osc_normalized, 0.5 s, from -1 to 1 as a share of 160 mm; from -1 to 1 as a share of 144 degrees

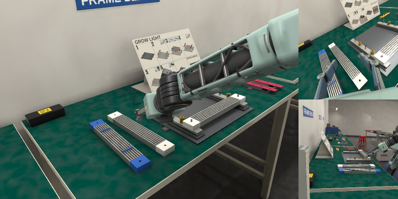R 513 288 920, 71 -35 -61, -44 -90 1, 86. Base. Camera -24 723 1302, 71 -56 -43, -63 -77 -5

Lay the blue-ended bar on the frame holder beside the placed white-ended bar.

[0.074, 0.572, -0.144, -0.001, 0.004, 0.143, -0.25, 0.000, 0.000, 0.000]
